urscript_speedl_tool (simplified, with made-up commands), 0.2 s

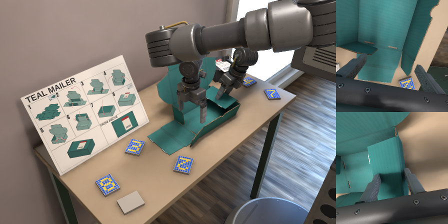R 239 793 1111, -31 95 9, 71 17 69, 54. L 94 771 956, 6 100 -7, 66 -9 -75, 110. Camera 875, 0 62 78, 100 0 0

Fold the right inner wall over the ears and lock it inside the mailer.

right: speedl(in_tool([0.000, 0.000, 0.000, 0.00, 0.00, 0.00]), a=5)
right: rq_move(131)
left: speedl(in_tool([0.011, -0.013, 0.013, 0.00, 0.00, 0.00]), a=5)
left: rq_move(0)
